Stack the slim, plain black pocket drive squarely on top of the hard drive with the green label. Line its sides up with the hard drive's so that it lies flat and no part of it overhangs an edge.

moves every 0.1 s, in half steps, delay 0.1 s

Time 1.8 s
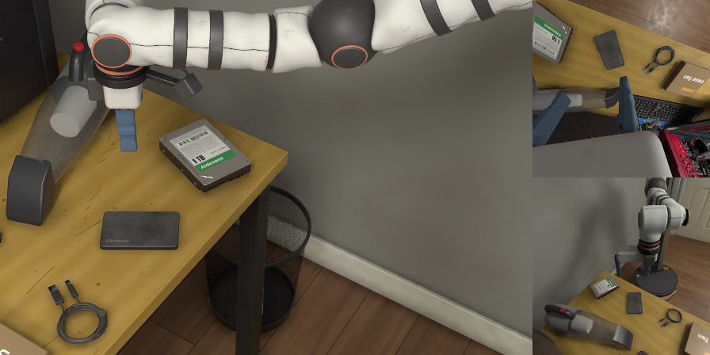C544 R463694466500600500504500400096e530637455

R502498500
hold
hold
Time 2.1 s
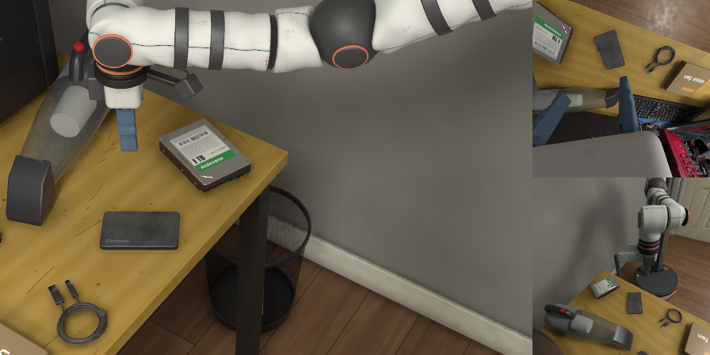C544 R463694467500600500504500400096e530637455

R504506499e498506502
R504516499e498516502
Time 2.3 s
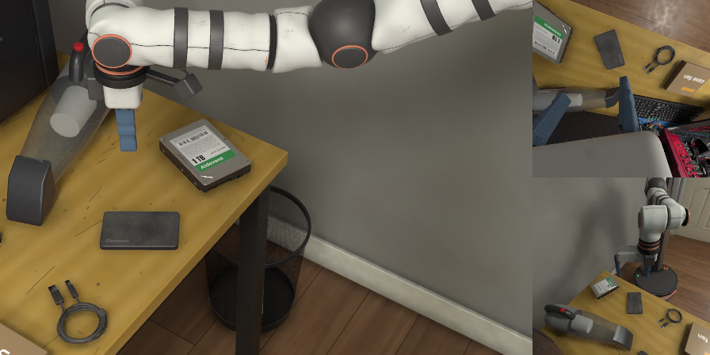C544 R463695467500600500504500400096e530637455

R502528500e498528502
R502538500e498536500
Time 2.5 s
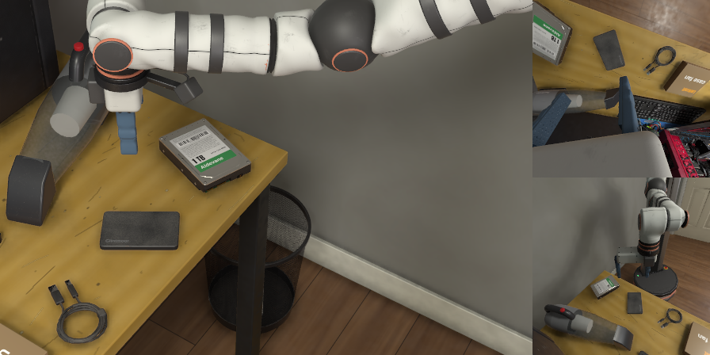C544 R463697467500600500504500400096e530641455

R502546498e498538500
R502546498e498538500
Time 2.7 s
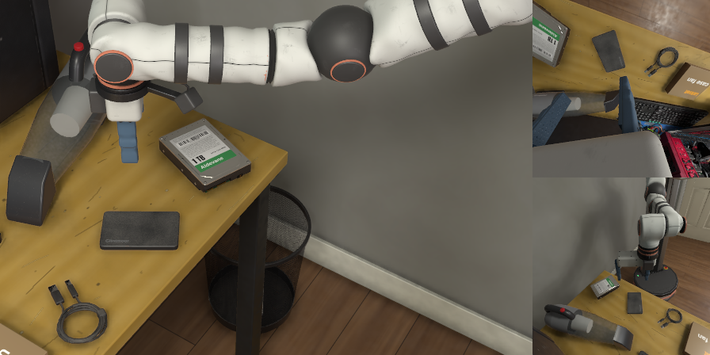C544 R463703467500600500504500400096e530645455

R504542499e498540500
R504538499e500538502
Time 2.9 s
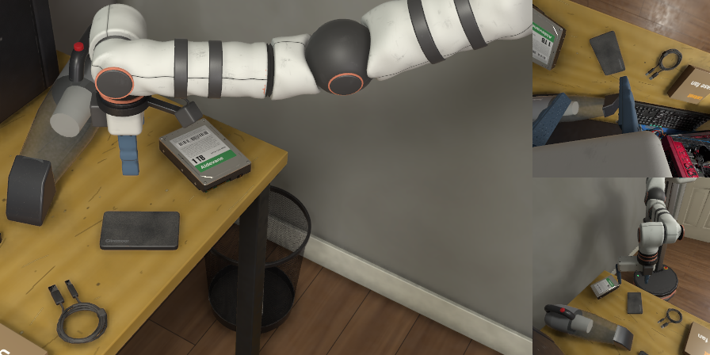C544 R463707467500600500504500400096e530647455

R502536500e498536502
R502536500e498538502
